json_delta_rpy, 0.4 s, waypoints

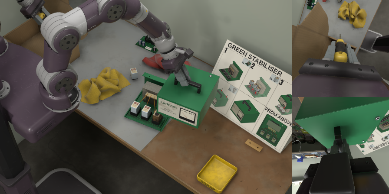R 453 -421 1124, 11 -49 -87, 98 21 0, 16. L 377 254 1099, 29 -41 -87, -95 -23 -21, 33. Base. Camera -496 -1006 2313, 51 41 -76, 63 -78 0

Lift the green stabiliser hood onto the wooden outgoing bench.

{"right": {"position": {"x": 1.9, "y": -48.3, "z": -103.7}, "rotation": {"roll": -0.3, "pitch": -0.1, "yaw": 0.0}, "grip": 0.00}, "left": {"position": {"x": 0.0, "y": 0.1, "z": 0.6}, "rotation": {"roll": -0.1, "pitch": 0.0, "yaw": 0.0}, "grip": 0.00}}
